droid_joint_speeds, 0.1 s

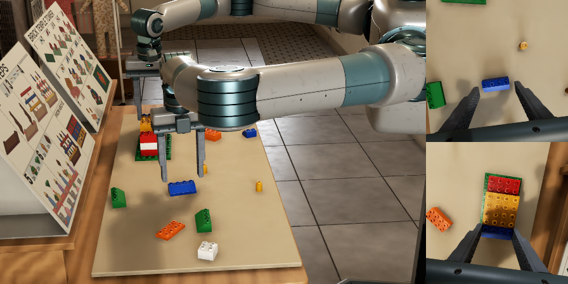R joints 94 19 -96 76 95 -86 -45, 701 -83 94, 0 0 -100, 98 19 0, 62. L joints 95 42 -100 111 -89 82 2, 562 200 61, 0 -1 -100, -92 -39 0, 75. Torso joints 629. Base. Camera 289 1445 711, 14 -90 -41, -99 -15 -2

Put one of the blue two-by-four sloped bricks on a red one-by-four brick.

[0.00, 0.00, 0.00, 0.00, 0.00, 0.00, 0.00, 0.63, -0.13, -0.01, -0.05, -0.02, -0.13, -0.09, 0.01, 0.41, 0.000, 0.000, 0.000, 0.00]
